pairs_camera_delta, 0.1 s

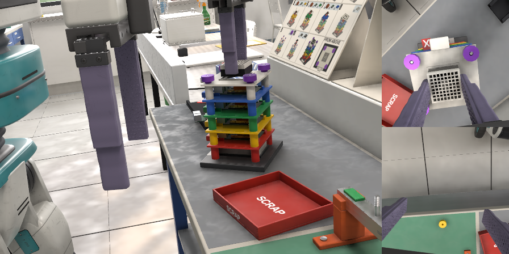R -68 25 508, 11 95 30, 4 -31 95, 128. L 91 -124 945, 10 95 30, 41 -32 86, 49. Base. Camera 379, -11 -95 -30

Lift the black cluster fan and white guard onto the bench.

R: position x=+0 y=+0 z=+0 | L: position x=-1 y=-3 z=-2 rotation rx=+0.1 ry=+0.0 rz=+0.1 grip=-10
